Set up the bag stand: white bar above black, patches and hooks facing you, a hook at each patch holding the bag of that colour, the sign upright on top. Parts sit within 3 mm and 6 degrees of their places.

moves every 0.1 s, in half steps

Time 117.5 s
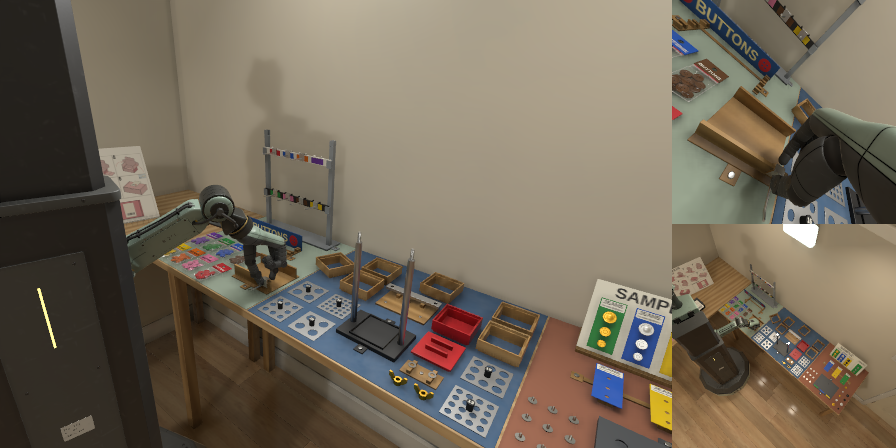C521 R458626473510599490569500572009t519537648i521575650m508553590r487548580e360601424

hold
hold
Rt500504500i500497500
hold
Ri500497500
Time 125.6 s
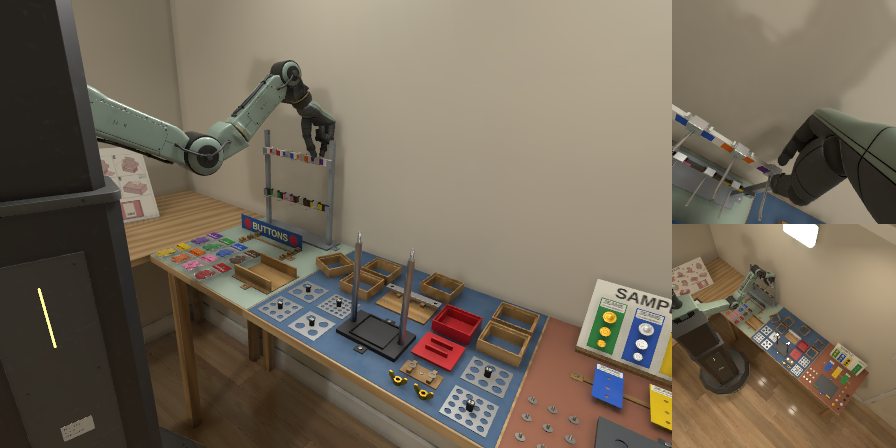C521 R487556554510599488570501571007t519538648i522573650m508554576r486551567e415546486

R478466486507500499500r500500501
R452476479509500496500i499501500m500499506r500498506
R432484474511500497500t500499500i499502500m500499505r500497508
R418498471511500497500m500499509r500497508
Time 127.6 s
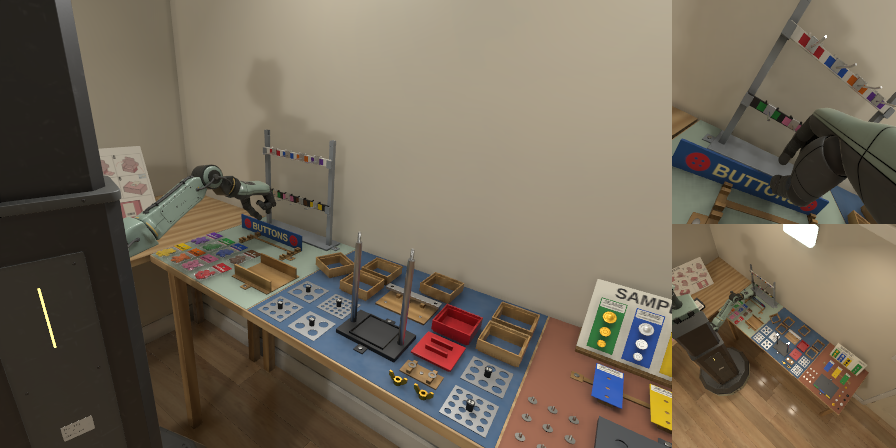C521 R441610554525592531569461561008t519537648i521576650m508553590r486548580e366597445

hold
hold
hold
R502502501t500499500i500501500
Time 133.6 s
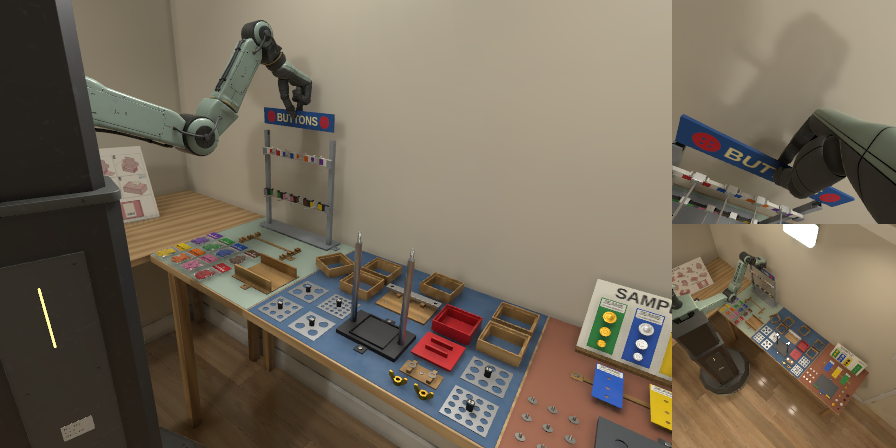C521 R467527570509599506573489567000t519547648i522564649m508554576r486552567e408537497

hold
hold
R502512505498500499500
R503524511495502497500
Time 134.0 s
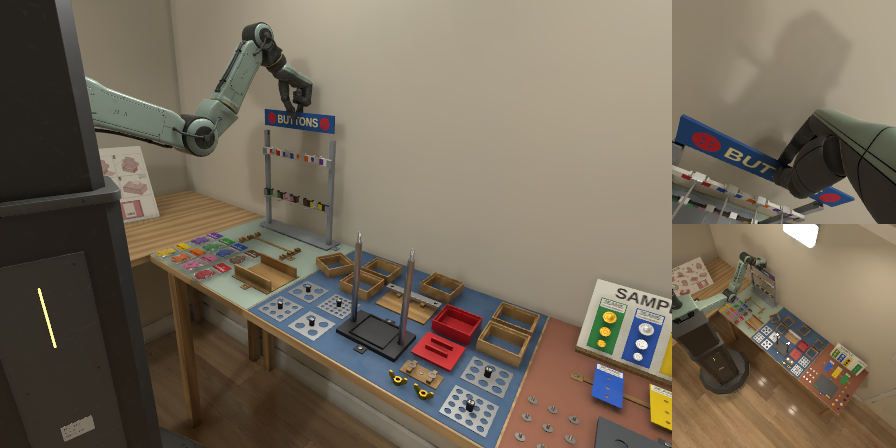C521 R468528570510599505573489567000t519547648i522564649m508554576r486552567e408537497

R501528510
R498524508
R498518504
R497512501502500501500
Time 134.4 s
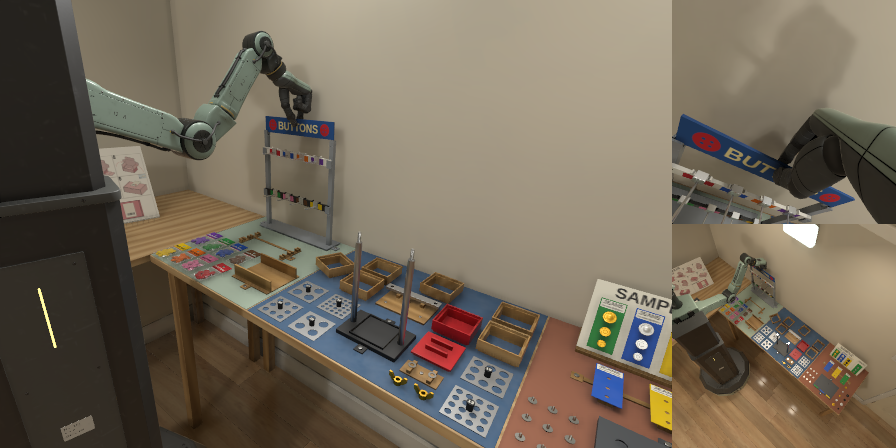C521 R468534572510599504574490567000t519547648i522564649m508554576r486552567e406540497

R497512501503500504500
R500514500503500504500
R503514499
R502512496
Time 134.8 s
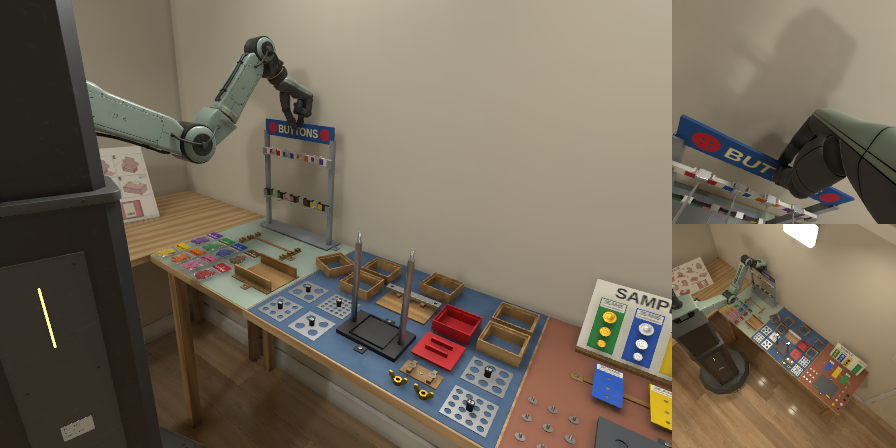C521 R468537572508600505574490567000t519547648i522564649m508554576r486552567e407542495

hold
R500502500
hold
hold
Rt503512496i502488496
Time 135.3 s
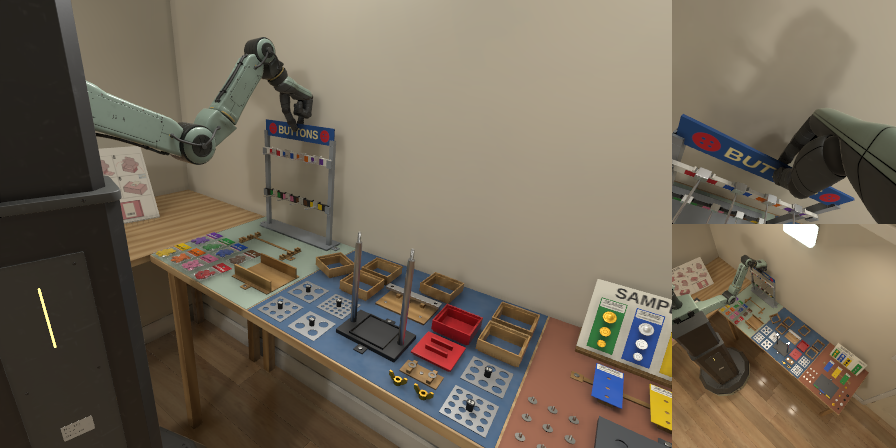C521 R468538572509600505574490567000t519547648i522564649m508554576r486552567e407542495

Rt501504499i501496499
Rt500499500i500500499
Ri500500499
Rt500499500i500501500
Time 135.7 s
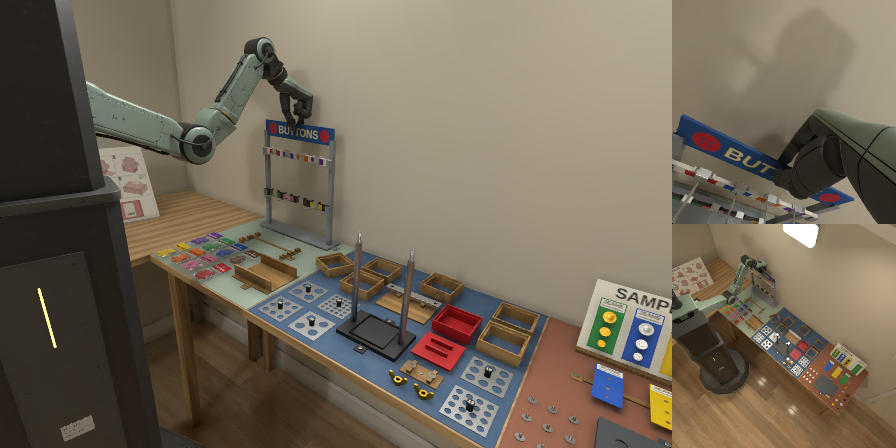C521 R468538572509600505574490567000t519546648i522566649m508554576r486552567e407542495

Ri500501500
Rt500497500i499503500
Rt500494500i499506500m500499503r500498504
Rt500493500i498507500m500499505r500498506
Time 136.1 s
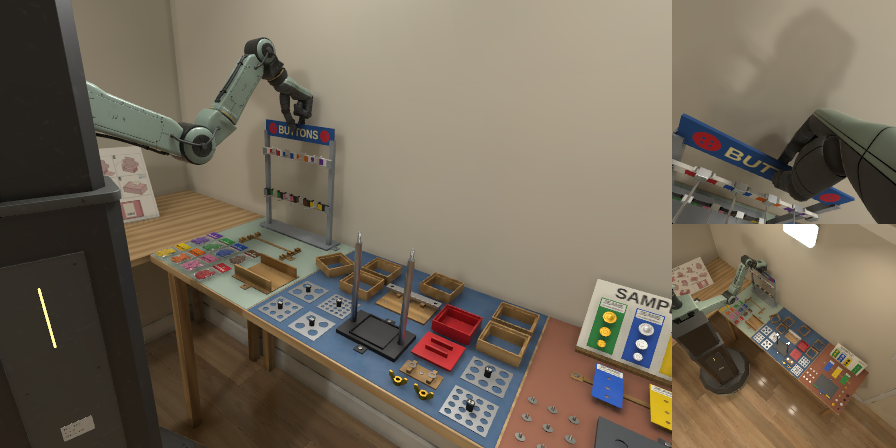C521 R468538572508600505574490567000t519543648i522569649m508554576r486552568e407542495

Rt500495501i499505501m500499509r500499506
R499496497m500499508r500499507
R499480497m500501505r500499506
R498464499m500500503r500498505
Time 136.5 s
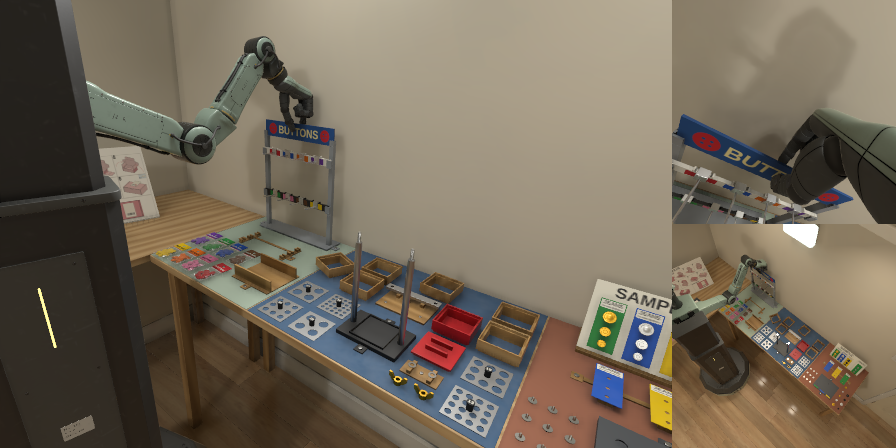C521 R468536571508600505574490567007t519537649i521574650m508552586r487549577e407542495

R496462495m500500503
R489468487
R473476467m500500502
R460480448i500501500
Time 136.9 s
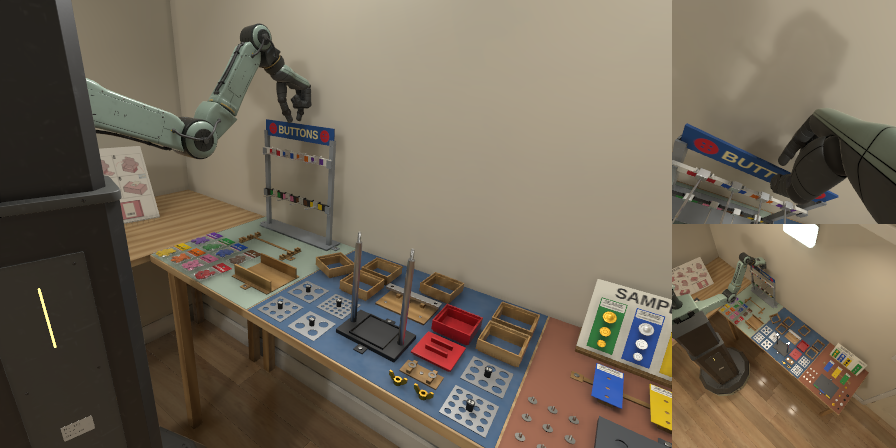C521 R466529569509599505574490567007t519538649i521574650m508552588r486548579e407540496

R463486450
R472490464
R485496481
hold
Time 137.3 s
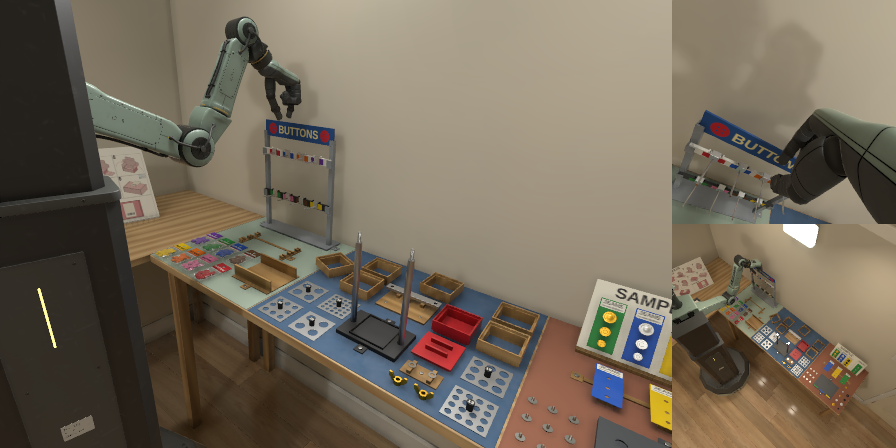C521 R459527560509599506574490566007t519538649i521575650m508552589r486548579e406544495

R500500500499500502500
R500500500
hold
Rt500495501i499507502
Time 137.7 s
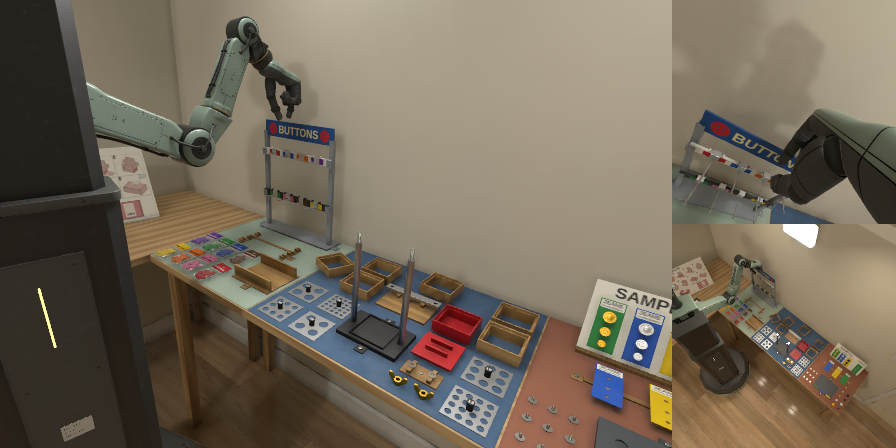C521 R459527560508600505574490567007t519538649i521575650m508552589r486548579e406544495

Rt500480503i498523503
Rt500464501i498539500
Rt501461498i500539496
Rt501470496i501526495
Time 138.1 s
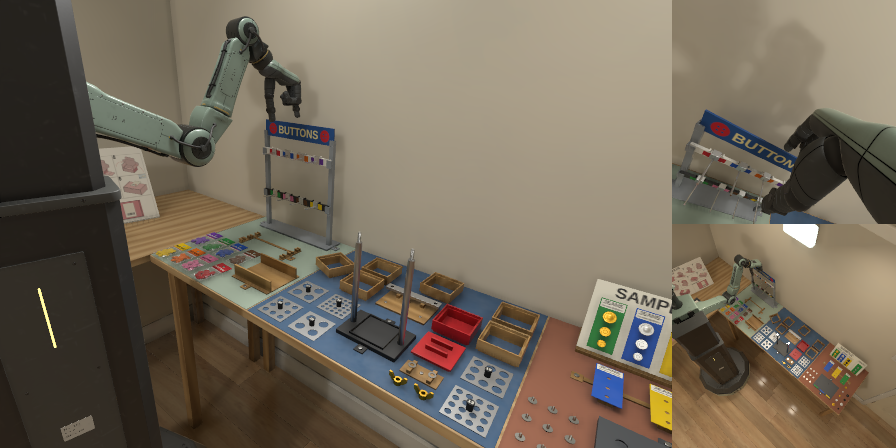C521 R459527560508600505574490567050t519511651i519607652m508552589r486548579e406544495

Rt501483497
Rt500492498i500504499
hold
hold
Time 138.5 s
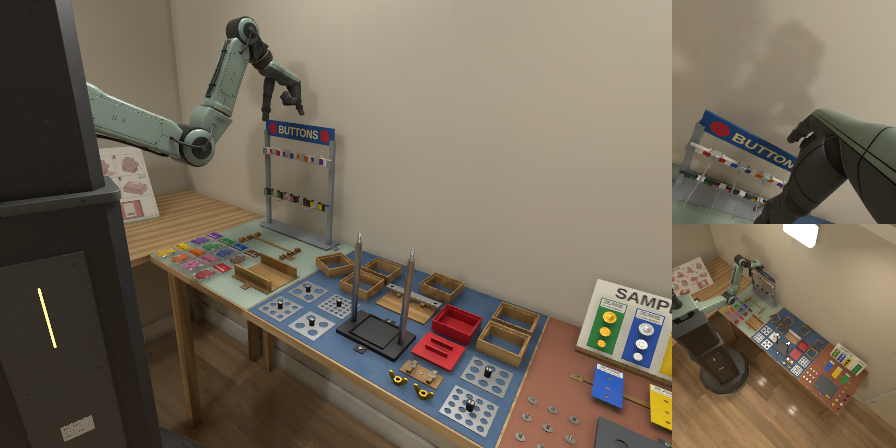C521 R459527560508600505574490567083t520487647i520625648m508552589r486548579e406544495

hold
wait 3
R500498500
R500490500e500490500
R500478500e500478500
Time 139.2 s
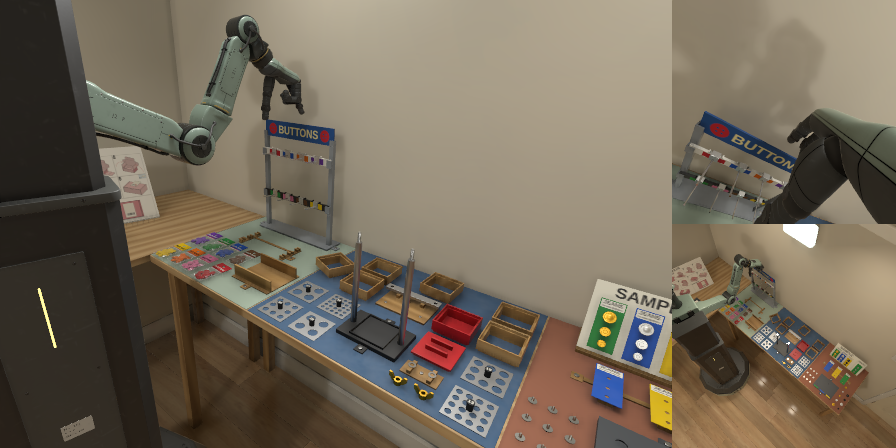C521 R459526560508600505574490567083t520487647i520625648m508552589r486548579e406543495

R498466499e500466500
R498456499e502458501
R500448500e503452504
R500454500e502456501
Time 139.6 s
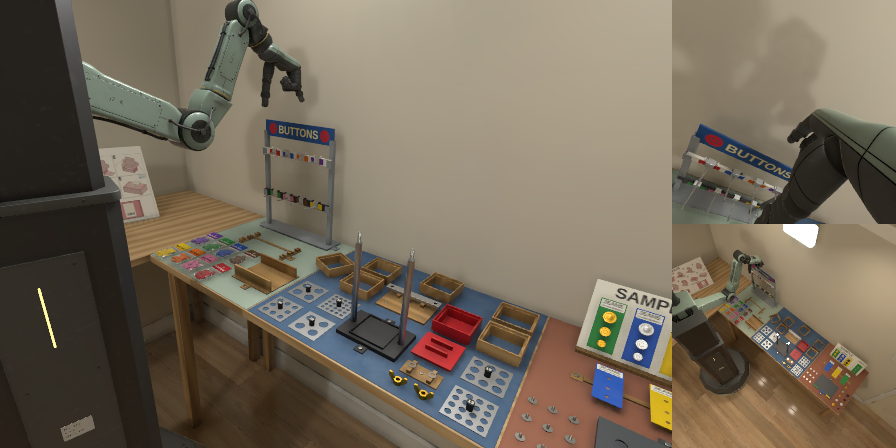C521 R459516560508600505574490567083t520487647i520625648m508552589r486548579e407534495

R500460500e500460500
R500462500e500462500
R498464499e500464500
R498464499e500464500
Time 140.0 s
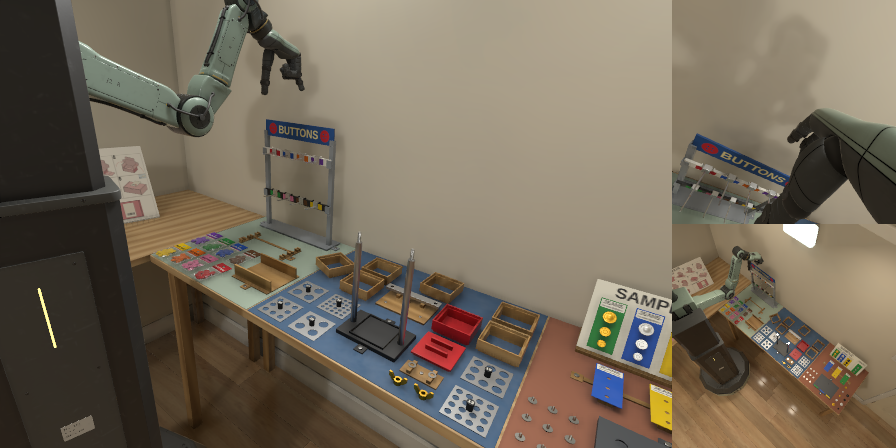C521 R459506560508600505574490567083t520487647i520625648m508552589r486548579e407525495

R500464500e500464500
R500462500e500464500
R500464500e500464500
R500466500e499466497
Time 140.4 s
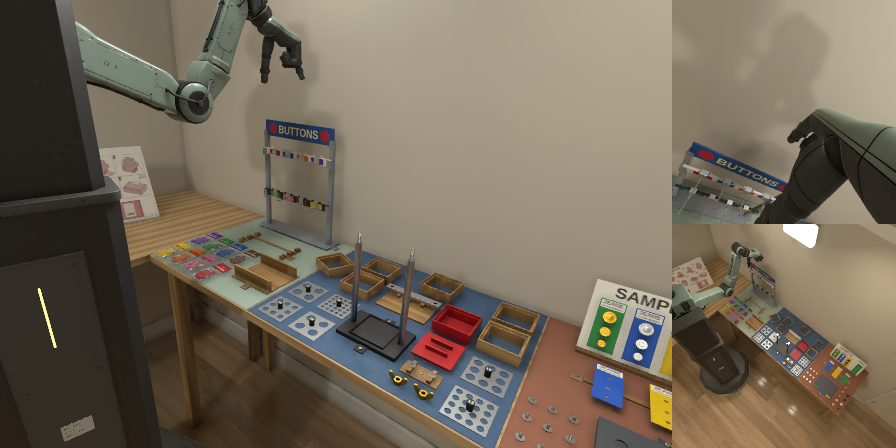C521 R459499560508600505574490567083t520487647i520625648m508552589r486548579e407516495

R498464499e499462497
R499464497e499464497
R500474500e497472496
R500490500
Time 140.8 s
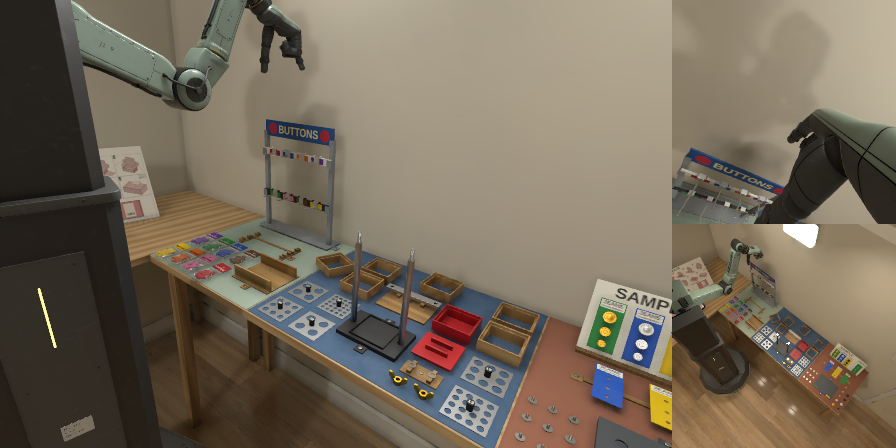C521 R459492560508600505574490567083t520487647i520625648m508552589r486548579e406509495

hold
hold
R500496500
hold
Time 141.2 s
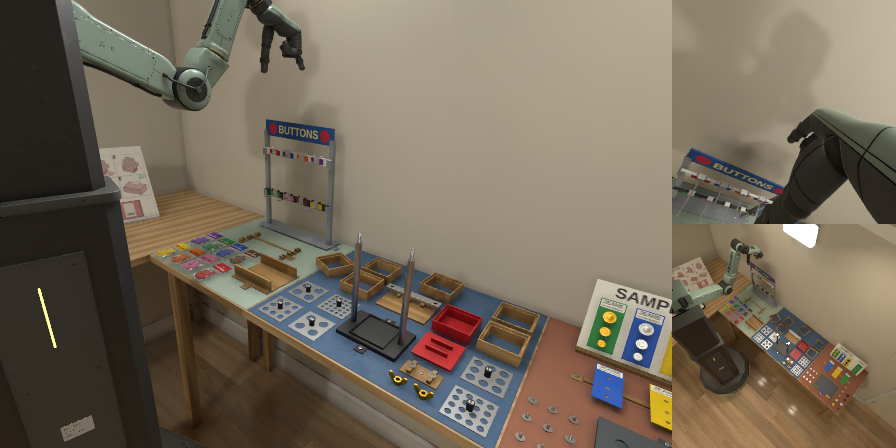C521 R459492560508600505574490567083t520487647i520625648m508552589r486548579e406509495

hold
hold
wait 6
R491512495507496495500t500509502i500491502
R482528490513490489500t500512502i500488502
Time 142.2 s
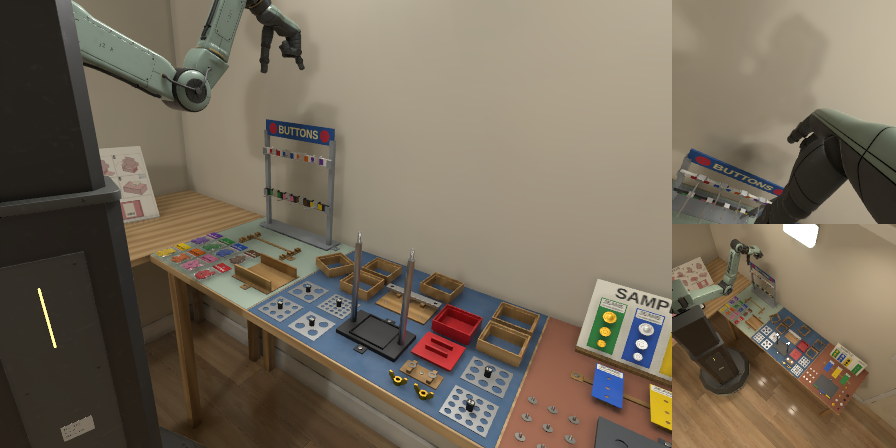C521 R458493560510599508573488567080t520489648i520623649m508552589r486548579e405511494

R476544485519484485500t500514501i500487501
R471552482523480483500t500512500i500489500
R469558478525478484500t500510500i500490500
R468564476523480487500t500508499i500490496
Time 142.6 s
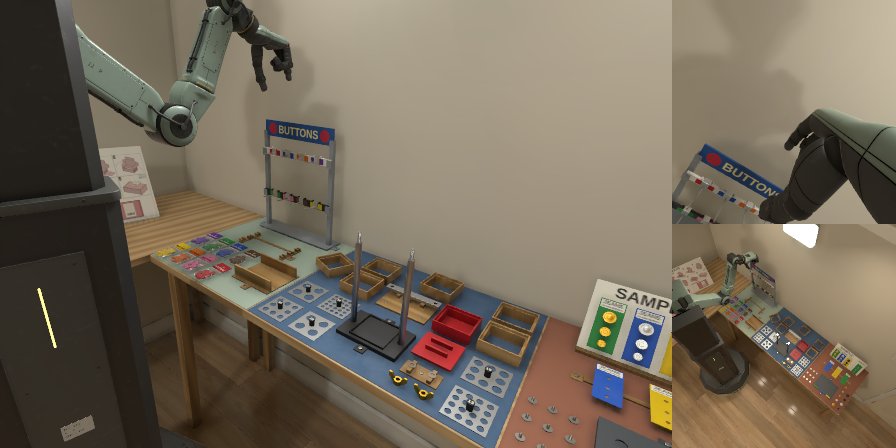C521 R453502557519595523562470573057t520504649i520608650m508552589r486548579e399532481

R467568473520482488500t500509495i500489490
R462570470521482491500t501511487i500494492
R461572467521482495500t501509486i501496492
R459574466519484499500t499501496i501497493
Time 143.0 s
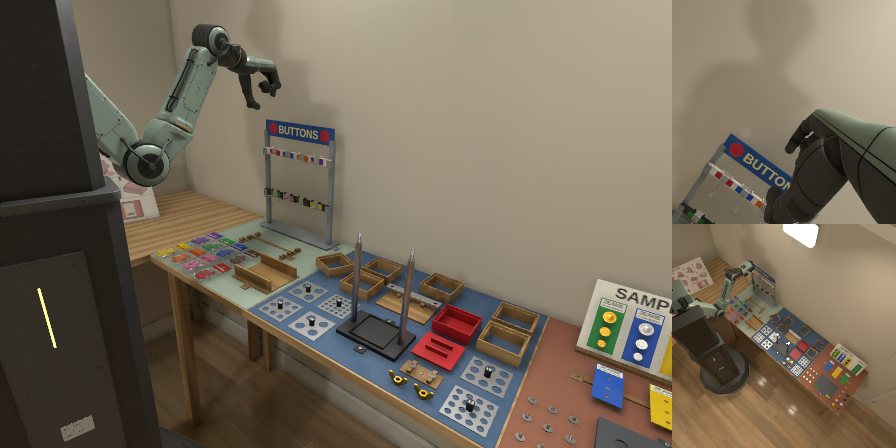C521 R445517552522588541548453574037t521518640i520595641m508552589r486548579e387551461

R458574464520486502500t500501496
R460574465521490503500t499501497i500499497
R464576462524492506500t501502496
R465574460526494510500
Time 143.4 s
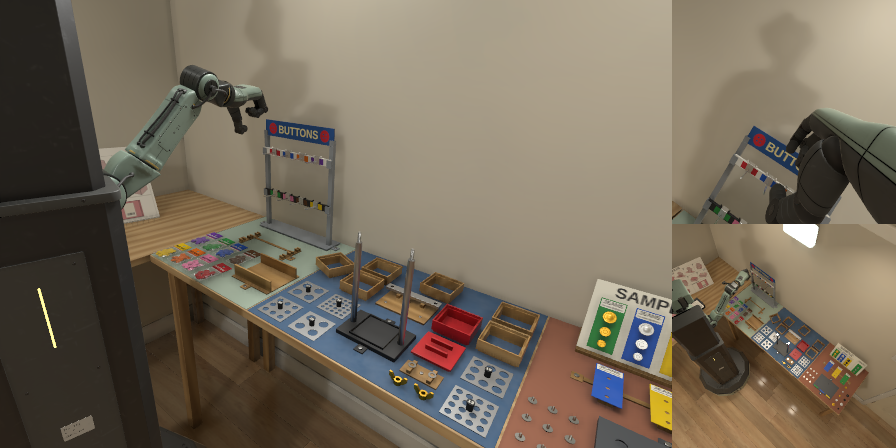C521 R435535543516579559542440569033t520520633i521592635m508552589r486548579e370563440

R471570457530502512500
R481566455534508516500
R493562455536514517500
R507554454536520517500
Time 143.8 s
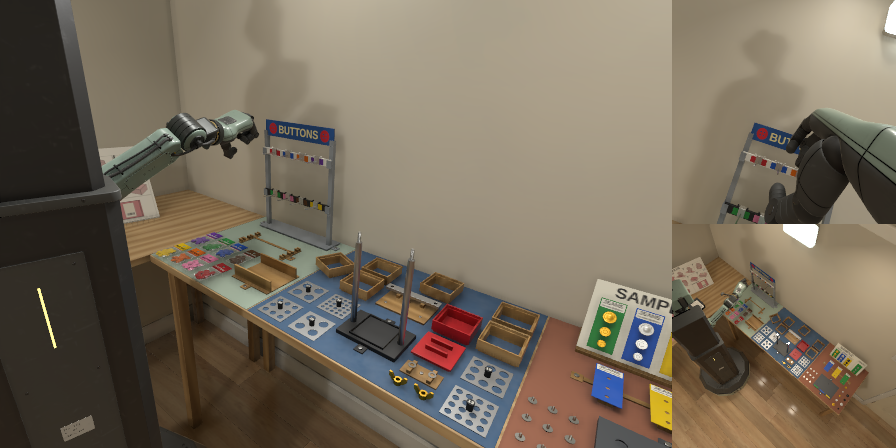C521 R430549534512563577552430549033t521520633i521592634m508552589r486548579e351567421

R518546451534524516500
R527542451530528516500
R530538453525530516500
R527534458522528514500
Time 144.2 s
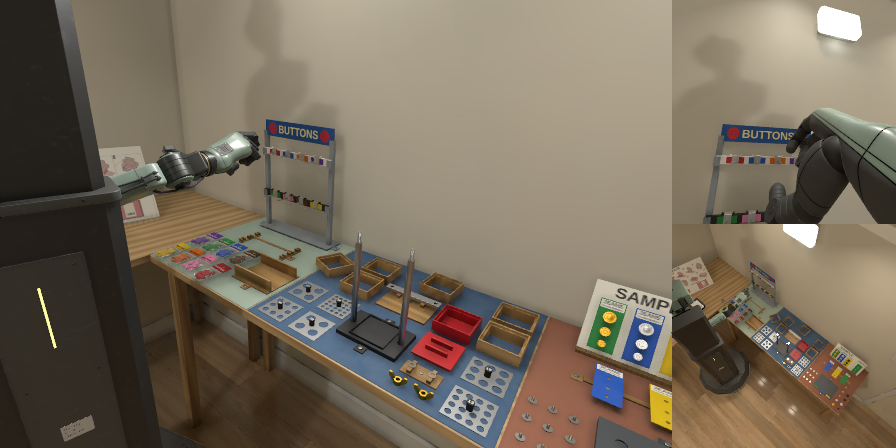C521 R436557523522546586568430520033t521520633i521592634m508552589r486548579e340566412

R526532462518526512500
R524530465515526510500
R522530464512524511500
R520530463510524510500
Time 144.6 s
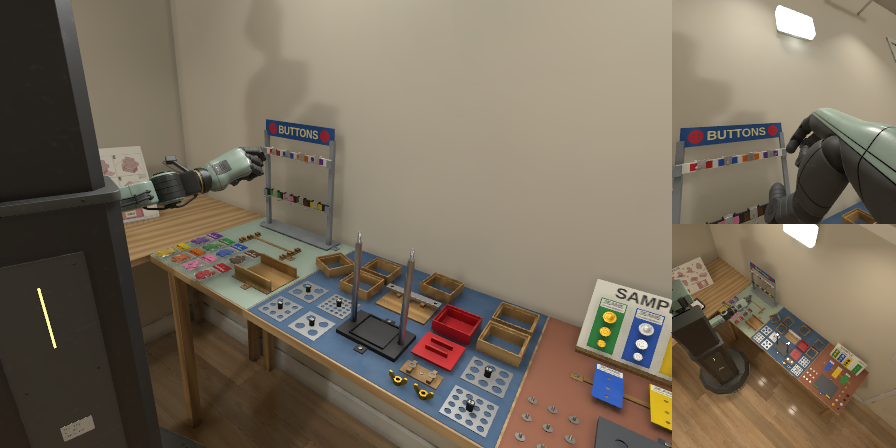C521 R442564515535537586576435497033t521520633i521592634m508552589r486548579e336565408

R517536464509524512500
R515538465508526514500
R513542464507526515500
R509546462507526517500
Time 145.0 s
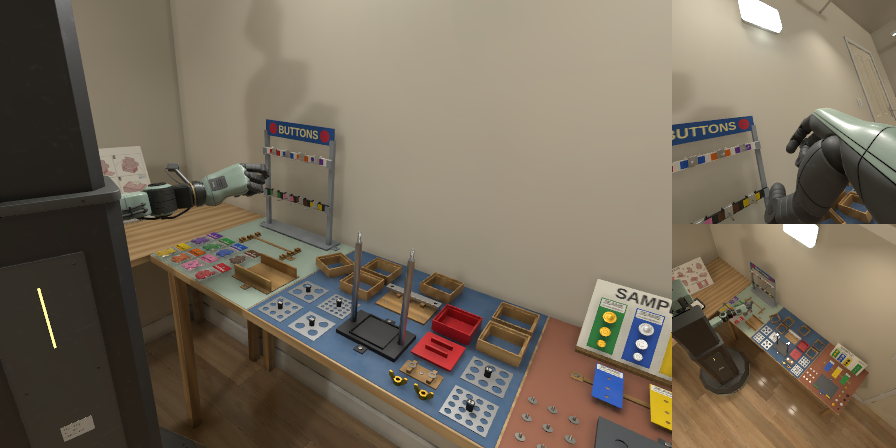C521 R446572506547536581580444478033t521520633i521592634m508552589r486548579e334564405

R505554462506530519500
R499566461503534524500
R487574466500534530500
R475578470496532532500
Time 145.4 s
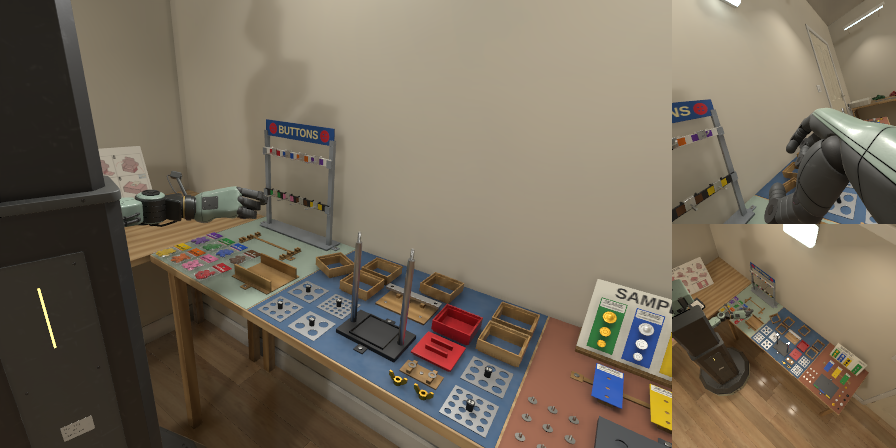C521 R447585497557541571581458459033t521520633i521592634m508552589r486548579e336564402

R461580479492528535500
R449580488488524539500
R440574497485520540500
R432566504484516541500
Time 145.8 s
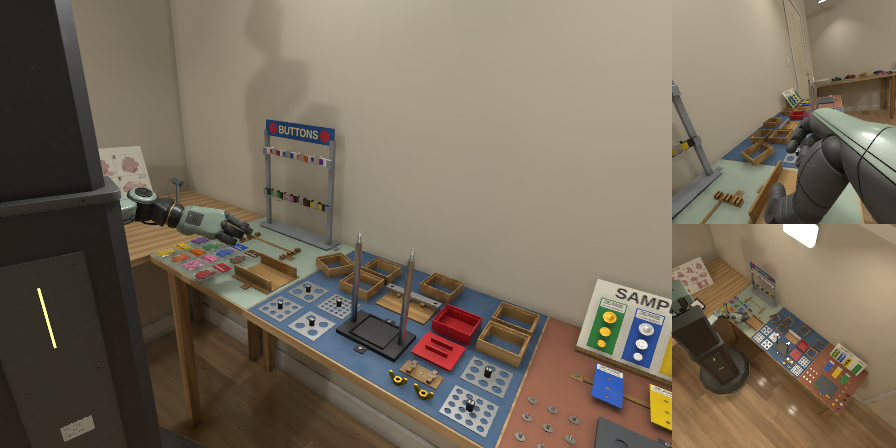C521 R437603492557561555579477444033t521520633i521592634m508552589r486548579e341564400

R425560504482514541500
R420556504480512541500
R421550498478510540500
R426544489476510539500
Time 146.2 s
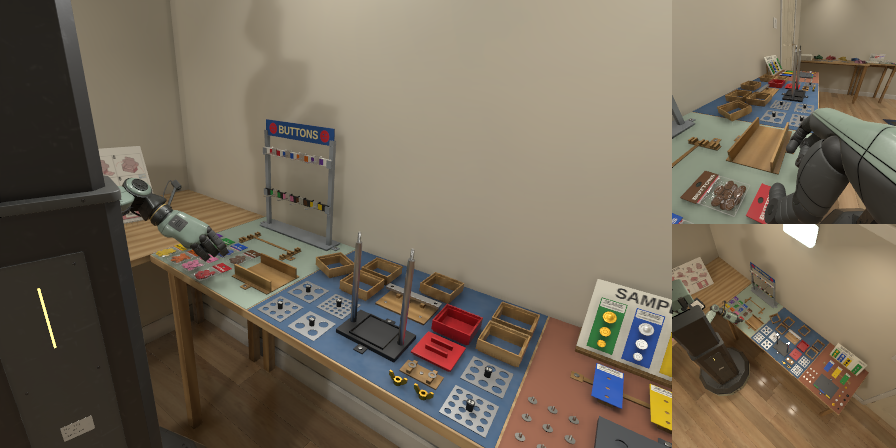C521 R417620491538585537577494436033t521520633i521592634m508552589r486548579e346565404

R442532485480508532500
R461522483486504522500
R481512489492502514500
hold
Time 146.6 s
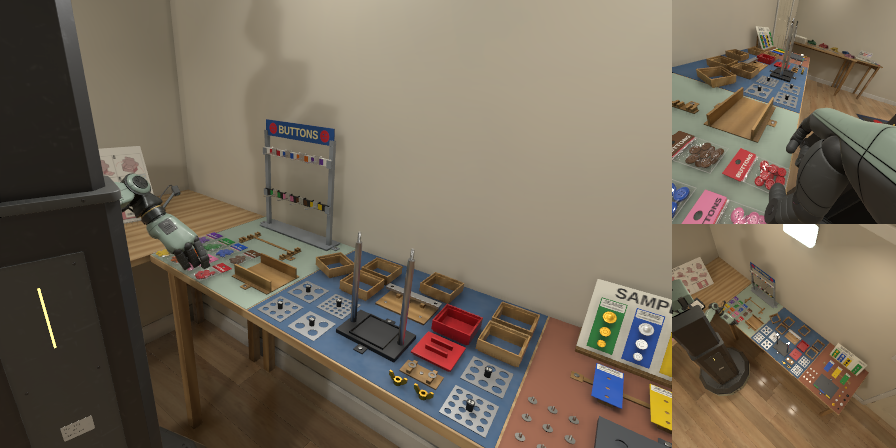C521 R407626486524594525574500433033t521520633i521592634m508552589r486548579e347565406

hold
hold
hold
hold
R502498501
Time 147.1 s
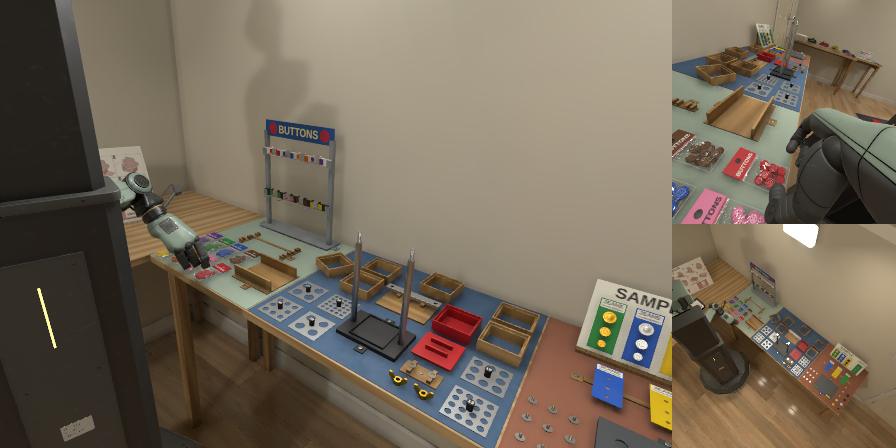C521 R407626487523594525574500433033t521520633i521592634m508552589r486548579e347565407

hold
hold
R503504504495500504500
R506510506491500509500
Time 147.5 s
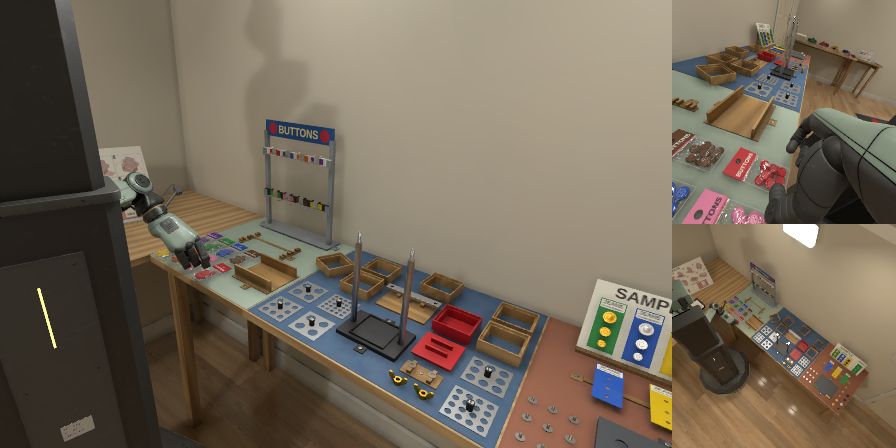C521 R407626487521595524574500433033t521520633i521592634m508552589r486548579e348566408

R511518508486498513500
R513524509482498515500
R510524510481500515500
R509522509482500515500
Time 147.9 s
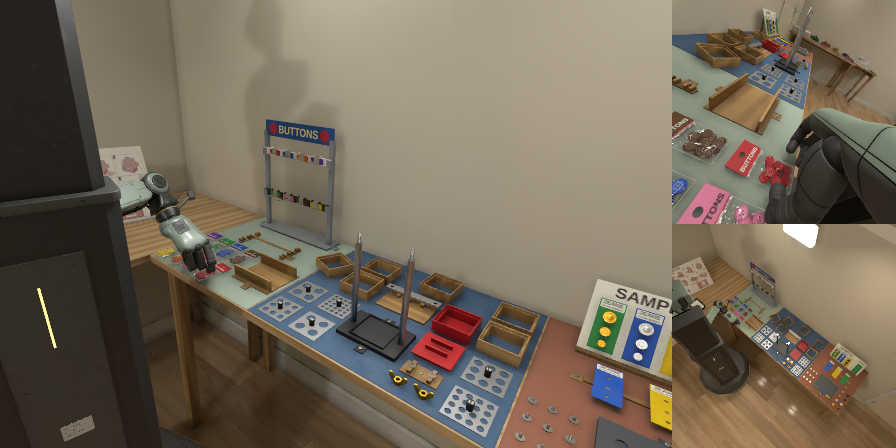C521 R409631488511599512575500433033t521520633i521592634m508552589r486548579e350567418

R508520507483500514500
R506518506487500511500
R503516504490500510500
R499512502492500507500
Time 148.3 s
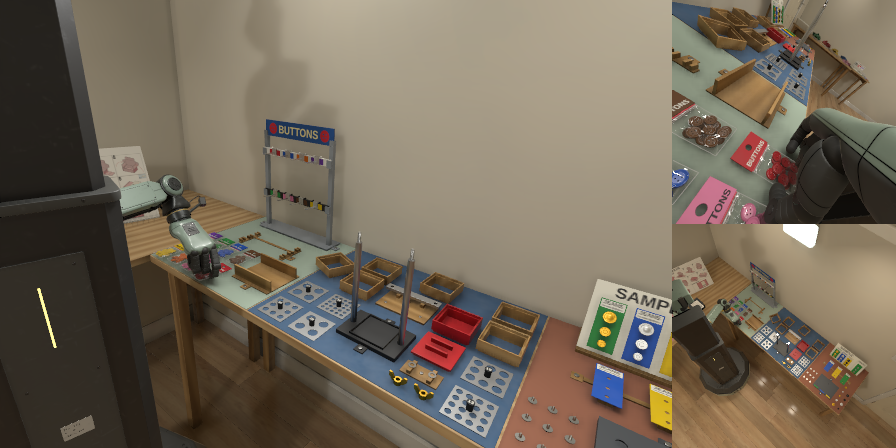C521 R410635489501600502575500433033t521520633i521592634m508552589r486548579e353566426

R500506500
hold
hold
hold
hold
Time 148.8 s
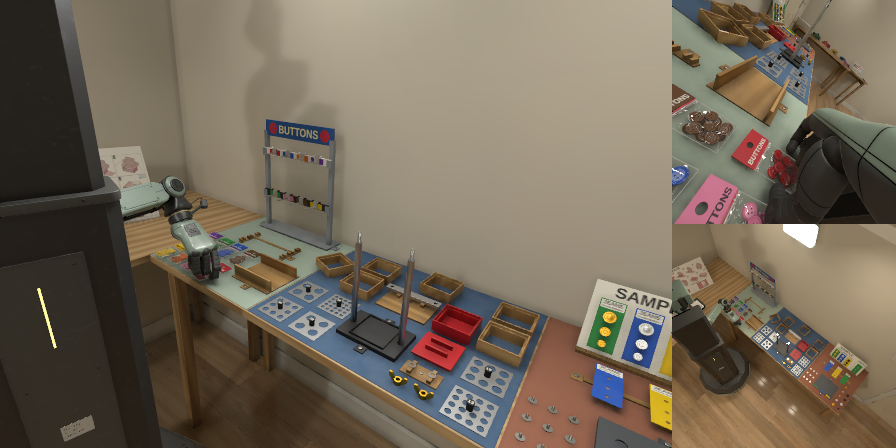C521 R410636489500600500575500433033t521520633i521592634m508552589r486548579e353566427

hold
hold
R498500499
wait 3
R500504500t501503496i501497496
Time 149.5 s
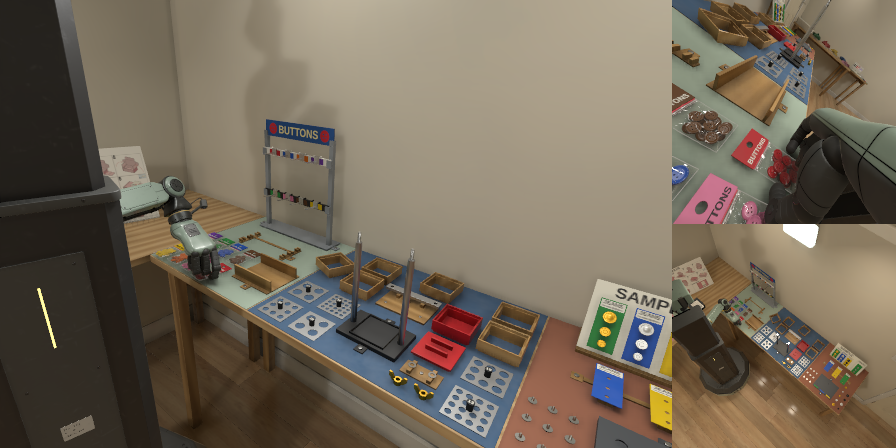C521 R410636489500600500575500433033t521520633i521592634m508552589r486548579e353566427

R500506500t501506496i501493496
R500506500t501509497i502491497
R500508500t500499501i500501500
Rt500502499i500499499m500500498r500501498
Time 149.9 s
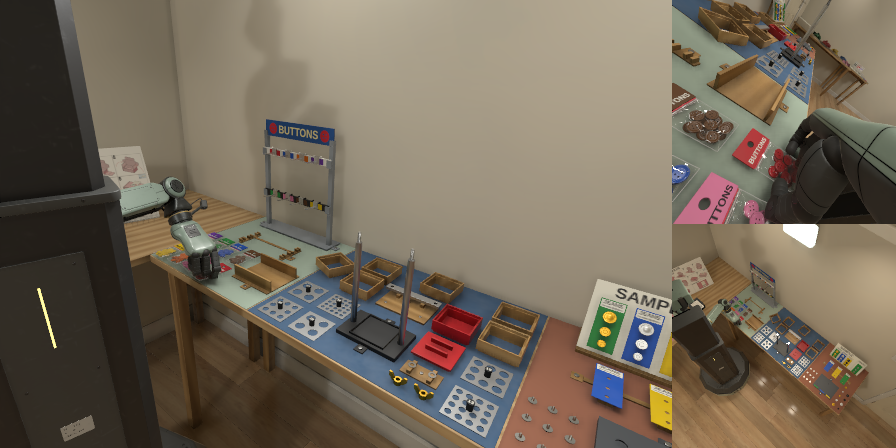C521 R410637489500600501575500433025t521525630i522586631m508552589r486548579e353566427

Rm500500496r500500497
Rt501505498i501495499r500500496
Rm500500496r500500496
Rm500500496
